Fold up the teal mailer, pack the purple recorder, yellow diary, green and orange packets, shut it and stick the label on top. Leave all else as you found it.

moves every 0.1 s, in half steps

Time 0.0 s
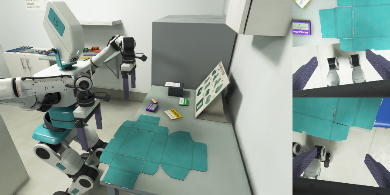C528 R442630405500600500481500402128e372560378 L478610478500600500481500402128e455556548

hold
R500496500 L500496500
R500488500e500488500 L500488500e500488500
R500476500e500474500 L500476500e500474500
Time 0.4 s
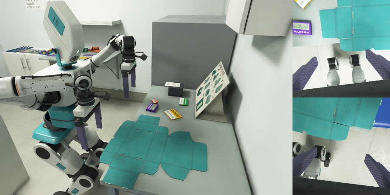C528 R442628405500600500481500402128e372559378 L478608478500600500481500402128e454555548

R500464500e500464500 L500464500e500464500
R500456500e500460500 L500456500e498460498
R500448500e500456502 L500450500e498458498
R500454500e500456502 L500454500e498458498
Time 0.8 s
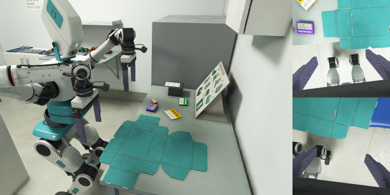C528 R442618405500600500481500402128e372550378 L478598478500600500481500402128e454546548

R500460500e500460500 L500458500e500460500
R500462500e500460500 L500460500e500460500
R500460500e500460500 L500460500e500460500
R500462500e500460500 L500462500e500460500
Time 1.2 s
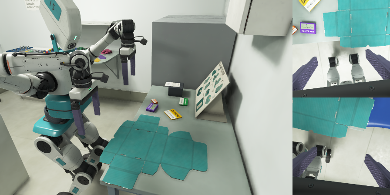C528 R442609405500600500481500402128e372541378 L478589478500600500481500402128e454537548

R500460500e500460500 L500462500e500460500
R500460500e500460500 L500460500e500460500
R500462500e500460500 L500462500e500460500
R500460500e500460500 L500460500e500460500
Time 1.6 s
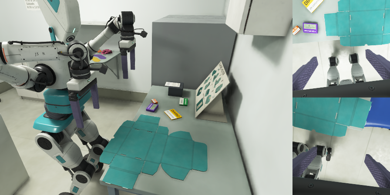C528 R442600405500600500481500402128e372532378 L478581478500600500481500402128e454529548

R500460500e500460500 L500460500e500460500
R500462500e500460500 L500460500e502460500
R500460500e500460500 L500460500e500460500
R500460500e500462500 L500462500e500460500
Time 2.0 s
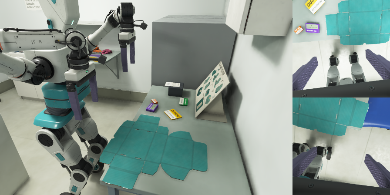C528 R442591405500600500481500402128e372524378 L478572478500600500481500402128e454520548

R500466500e502462498 L500466500e502462502
R500476500e502466496 L500474500e504464504
R500488500e502480498 L500486500
R500496500
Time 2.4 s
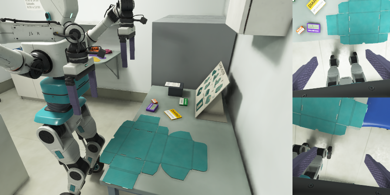C528 R442587405500600500481500402128e372517377 L478567478500600500481500402128e455513549

hold
hold
hold
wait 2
R498502494500502500500
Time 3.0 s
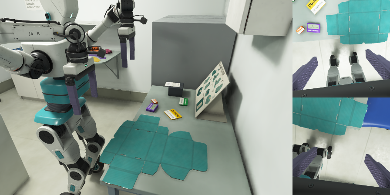C528 R442587405500600500481500402128e372517378 L478567478500600500481500402128e454513548

R495504484502508498500 L500500500
R491506476504512498500
R490510467504516496500e473524487
R488516463504518496500e467530484
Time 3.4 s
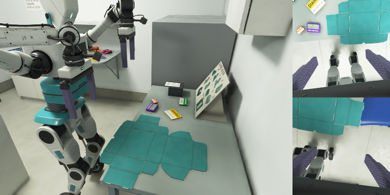C528 R440589400502600502473503404128e368521375 L478567478500600500481500402128e454513548

R484522461506520496500e465544480
R482532461510522498500e465556476
R484540465512524499500e469564476
R485550473512522499500e475574477
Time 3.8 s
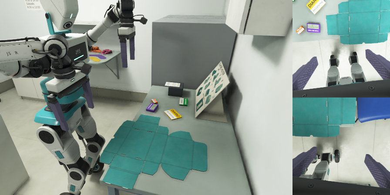C528 R437594393505600508460510409128e360533370 L478567478500600500481500402128e454513549

R491558488514520501500e483578479
R498564502514516503500e497588480
R505570516514512505500e511592483
R514572533514506505500e523592487
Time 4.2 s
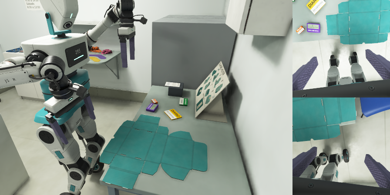C528 R436609392506598520446520418128e359553366 L478567478500600500481500402128e454513549

R522568547514500505500e538592492 Le500500500
R529562562510496504500e552584497
R540556574506490504500e570576501
R542548580502486504500e582564508
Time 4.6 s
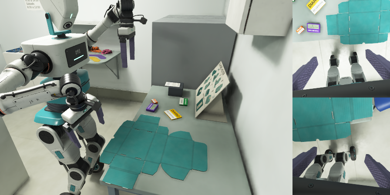C528 R443623405501596528448525418128e371571365 L478567478500600500481500402128e454513548

R542538580498482502500e585548514
R540530580494480502500e589534518
R538522576490480500500e589522522
R535514568486480497500e585508524
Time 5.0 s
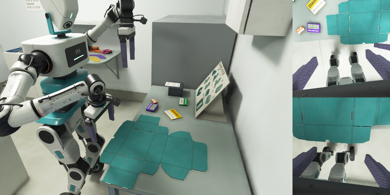C528 R452630422496597523460520411128e391579369 L478567478500600500481500402128e455513548

R531508560484480495500e579498526
R530504550482482495500e575490528
R526502541482484495500e563488525
R522500531484486493500e551484523
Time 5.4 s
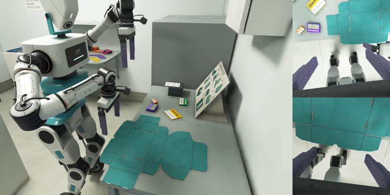C528 R458631433496599510473508404128e407578375 L478567478500600500481500402128e454513548

R517498523486488493500e541482520
R513496517490490496500e529486515
R509498512492494498500e521488511
R506500506496498498500
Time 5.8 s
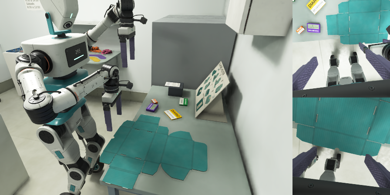C528 R461631437499600501481501402128e415575379 L478567478500600500481500402128e454513548

hold
hold
hold
hold
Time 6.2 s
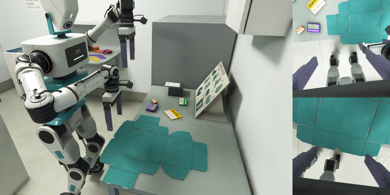C528 R461631438500600500481500402128e415574379 L478567478500600500481500402128e455513548

L500502496498498500500
L498502494496494500500
L498502490494490502500
L497504488492488502500
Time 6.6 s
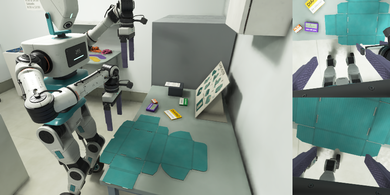C528 R461631438500600500481500402128e415574379 L478568477500600497485497401128e455513549

L497506484490486502500e510510508
L497504482490482502500e511514511
L495504478486478503500e511512511
L493502474484476505500e511512515
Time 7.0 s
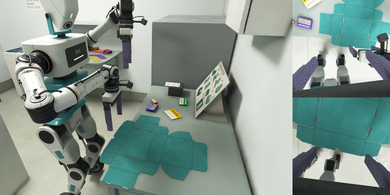C528 R461631438500600500481500402128e415574379 L477569473499599489499489401128e457515551

L493502472482472505500e513514515
L491500470482470507500e511514517
L488498465479468511500e511516519
L486492463477466515500e513518521
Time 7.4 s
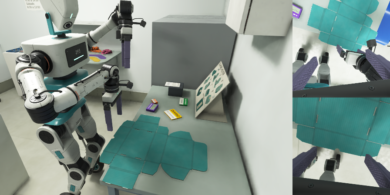C528 R461631438500600500481500402128e415574379 L474568465497596472525474407128e459518555

L486488463475464517500e515520525
L484486461473460521500e515524527
L480482461471458525500e515526529
L474476463470458531500e517530529
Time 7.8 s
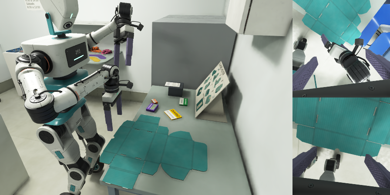C528 R461631438500600500481500402128e415575379 L470565457494588452557464426128e462523560

L468468462470458539500e517532531
L464464464470458549500e516536533
L458458468469460561500e516544537
L449450473468460573500e516552541
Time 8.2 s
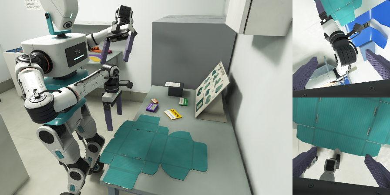C528 R461631438500600500481500402128e415574379 L461556449481569430588480456128e466531567

L443438483470462589500
L440426495471464611500
L450416508474470631500
L473414523479476641500
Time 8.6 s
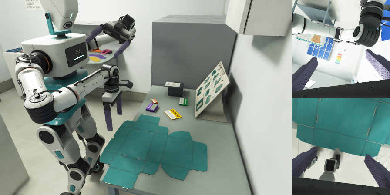C528 R461631438500600501481500402128e415574379 L450540449460525412582553478128e468545578

L502422532485482641500e497590552
L530436536489486638500e491582552
R500500500 L556454539493488634500e484578549
L578476540497488634500e478576549
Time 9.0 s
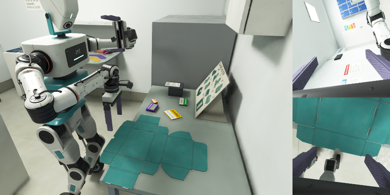C528 R461631438500600501481500402128e415574379 L459527457470479407499598479128e466563589

L596502539499488634500e474566545
L610530537501486634500e470558545
L620564534505482632500e470550537
L625600530510478629500e470542535
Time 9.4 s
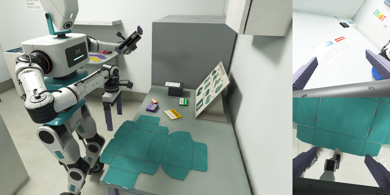C528 R461631438500600500481500402128e415574379 L483537465511471405419553475128e460575599

L617628528514472619500e477526527
L605656529522468613500e481518521
L582656534525468595500e490508509
L560650537530468578500
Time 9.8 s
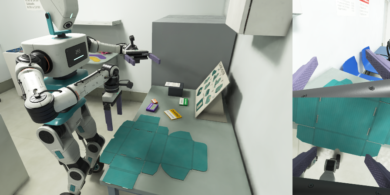C528 R461631438500600500481500402128e415574379 L503568472542508410410488457128e456580603

L544646544533468568500
L526638551535470562500
L509628559537474556500
L495618564538476550500
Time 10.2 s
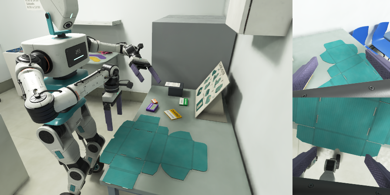C528 R461631438500600500481500402128e415574379 L507598483547550427433466434128e456578604

L483608569538476548500
L472596573538478544500e506496492
L464584574536480542500e504500494
L458572574534482538500
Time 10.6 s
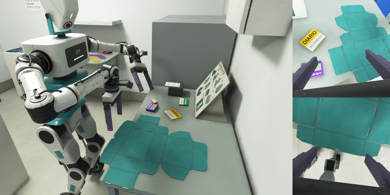C528 R461631438500600500481500402128e415574379 L501618499535580452457468416128e457577603

L456560574534484534500
L455548570532486532500
L455536566531488530500
L455528562529490525500
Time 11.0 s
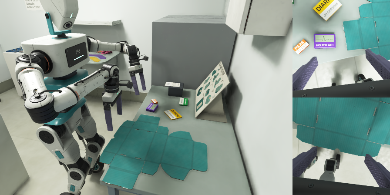C528 R461631438500600500481500402128e415574379 L491628515519595475472481406128e457575603

L459520558527492523500
L463514552523492519500
L468510544519494517500
L472506539517496515500
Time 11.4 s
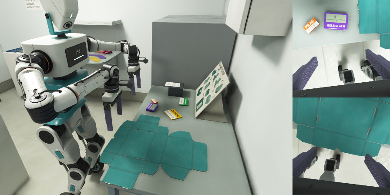C528 R461631438500600500481500402128e415574379 L483630525506599491479493403128e458574603

L478504531515496513500
L483502523512496509500
L487500517508498506500e500506498
L491500512
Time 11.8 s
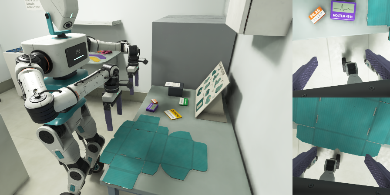C528 R461631438500600500481500402128e415574379 L479631530500600499481499402128e458574602

L496500504502500502500
L500500500502500500500
hold
L500500500
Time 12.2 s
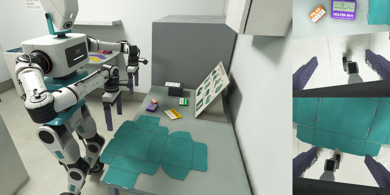C528 R461631438500600500481500402128e415574379 L479631530500600500481500402128e458574602

hold
B499500496
B497500487
B495500475
L500500498 B493500464
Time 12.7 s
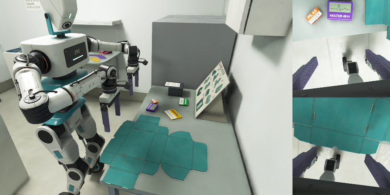C528 R459631436500600500478500402128e409574378 L479631528500600500479500402128e461574599

B491500454
R498500498 B489501446
B488501438
B487501432
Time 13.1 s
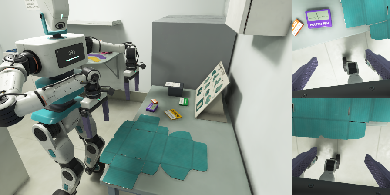C528 R441631422500600500462500408128e384574374 L477631510500600500462500408128e471574584

L500500498 B486501427
B485501423
B485501422
B485501422
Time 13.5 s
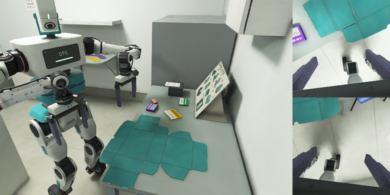C528 R414631410500600500442501419128e348574376 L470631487500600500442500419128e480574561

L500500500 B485501424
B485501427
B486501433
B488501439
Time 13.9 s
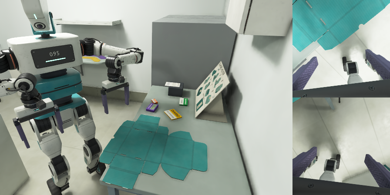C528 R387631405501600500425501434128e314574387 L457631468500600500425500434128e484574537

B490501447
B492500455
L502500502 B493500465
R502500500 B495500476
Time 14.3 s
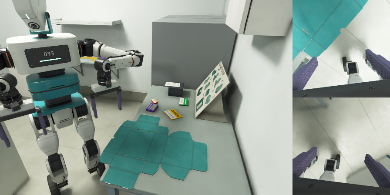C528 R369631405501600500417501445128e295574397 L448631457500600500417500445128e484574522

B498500488
B502500497
B510500502
B522500503
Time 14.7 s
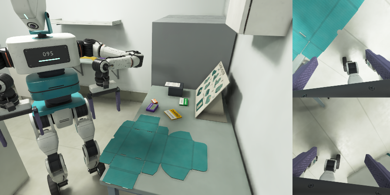C528 R367631404501600500415500447128e293574397 L447631454500600500416500446128e485574518

R502502498 B534500503
L502502498 B543500504
B551500505
B558500506
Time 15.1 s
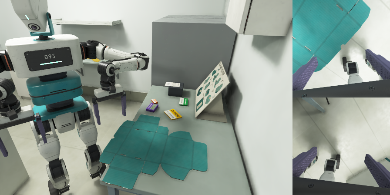C528 R377631391500600500416500446128e304574381 L456631443500600500416500445128e494574505

B563501507
B565501507
B565500507
B564500506
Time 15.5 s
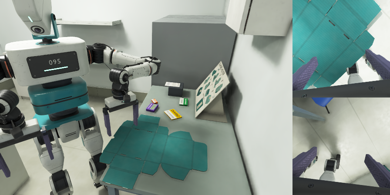C528 R395631369500600500417500444128e323574356 L473631422500600500417500444128e510574485

B561500506
B555501506
B548501505
B539500504
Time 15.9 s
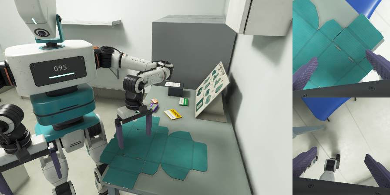C528 R413631346500600501418500442128e339574335 L490631401500600500419500442128e524574467

B529500503
B518500502
B507500502
B499500507
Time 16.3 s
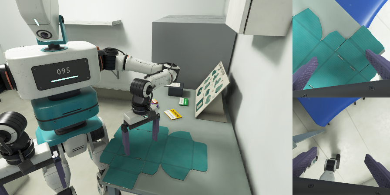C528 R419631339500600501419500442128e345574328 L496631394500600500419500441128e529574461

B493500517
B489499530
R502500502 L502500502 B486499542
R502498502 B482499553
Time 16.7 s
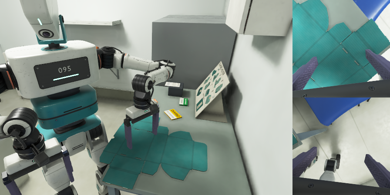C528 R424631343500600500423500437128e353574327 L497631403500600500423500436128e525574475

B479499562
R502498502498498500500 L500500502 B477499568
B475498573
B474498576
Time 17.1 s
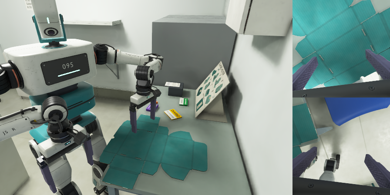C528 R440631360500600500439500421128e372574328 L497631435500600500439500421128e510574508

B473498576
B474498574
B476498570
B478499565
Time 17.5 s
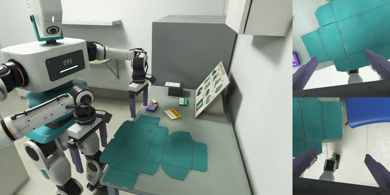C528 R450631378500600500456500410128e392574334 L491631463500600500456500410128e486574540

R500502498 B480499557
B484499547
B488500536
B492500524
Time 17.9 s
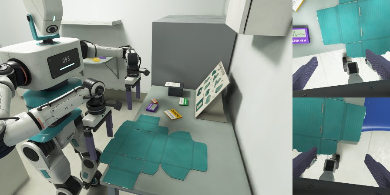C528 R455631394500600500473500404128e405574340 L482631485500600500472500404128e467574558

R500500498 B496500512
L500500496
hold
hold
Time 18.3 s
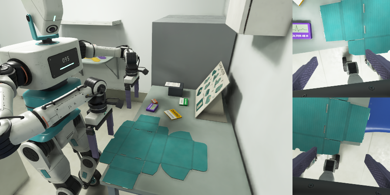C528 R456631396500600500475500403128e406574341 L480631487500600500474500403128e465574560

L500500502
hold
hold
R496522498500500500460 L498522496500500500460
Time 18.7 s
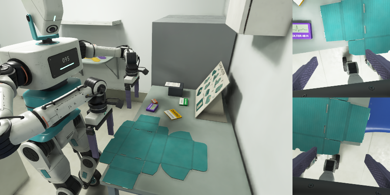C528 R456631396500600500475500403128e406574341 L480631487500600500474500403128e465574560

R494542496500502500460 L498542494500502500460
R492550494500502500460 L496550494500502500460
R492550492500502500500 L498548492
R492550494500502500460 L498550492500500500460
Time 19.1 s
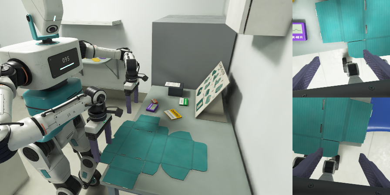C528 R454641395500600500474500404088e403578340 L480641486500600500473500404105e464579559

R492550494500502500460 L496550492500502500460
R492548494500502500460 L496548494500502500460
R492548494500502500460 L496548494500502500460
R494548496500500500473 L498548496500502500460
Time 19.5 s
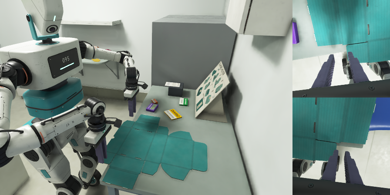C528 R453650394500600500472500404017e400583340 L479650484500600500472500404036e463584557

R500544498 L500544498500500500474
R502534500 L500534500
R500524502 L500524500
R500518500 L500518500
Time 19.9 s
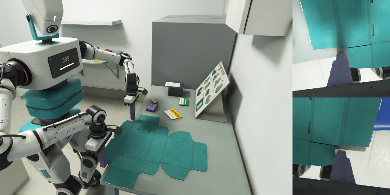C528 R453659393500600500472500404000e400586341 L479659484499600501472500404000e462587557

R500514500 L500514500
L500508500
hold
L500504500500500500500
hold
R500504502
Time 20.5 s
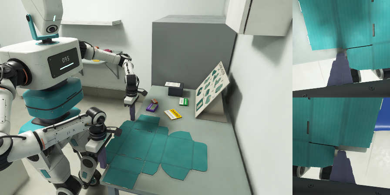C528 R453661393500600500472500404000e399586341 L479661484500600500472500404000e462588557

R502504506 L500504496
R504502510 L498502490
R505502516 L497502486
R505500516 L497502486
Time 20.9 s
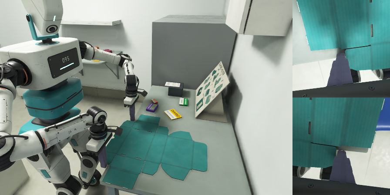C528 R453661394500600499472499404000e401587342 L479661483500600501472501404000e463588556

hold
R502498506 L496500492
R502490508 L496490490
R502478508 L496478490e506486498
